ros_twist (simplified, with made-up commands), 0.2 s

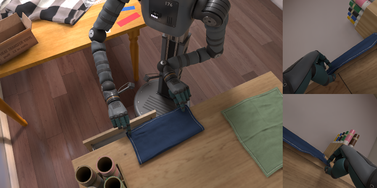R 523 67 888, 51 64 -58, 36 45 82, 5, tips 15 30 124, 16 57 126, 6 43 74, -10 40 66, -22 39 60. L 319 215 885, 50 64 -59, -36 -47 -81, 14, tips 15 -25 124, 16 -65 125, 6 -44 74, -10 -40 66, -21 -39 60. Camera 776 295 1779, -42 -26 -87, -49 87 -2

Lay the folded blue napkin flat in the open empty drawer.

right_twist: {linear: {x: -0.005, y: -0.004, z: 0.009}, angular: {x: 0.00, y: 0.00, z: 0.00}}
right_gripper: {position: 0.000}
right_thumb: {thumb_x: 0.001, thumb_y: 0.012, thumb_z: 0.000}
right_index: {index_x: -0.001, index_y: -0.018, index_z: 0.001}
right_middle: {middle_x: 0.000, middle_y: 0.000, middle_z: 0.000}
right_ring: {ring_x: 0.000, ring_y: 0.000, ring_z: 0.000}
right_little: {little_x: 0.000, little_y: 0.000, little_z: 0.000}
left_twist: {linear: {x: -0.008, y: -0.010, z: 0.016}, angular: {x: 0.00, y: 0.00, z: 0.00}}
left_gripper: {position: 0.009}
left_thumb: {thumb_x: 0.000, thumb_y: -0.011, thumb_z: 0.000}
left_index: {index_x: 0.000, index_y: 0.011, index_z: 0.000}
left_middle: {middle_x: 0.000, middle_y: 0.000, middle_z: 0.000}
left_ring: {ring_x: 0.000, ring_y: 0.000, ring_z: 0.000}
left_little: {little_x: 0.000, little_y: 0.000, little_z: 0.000}
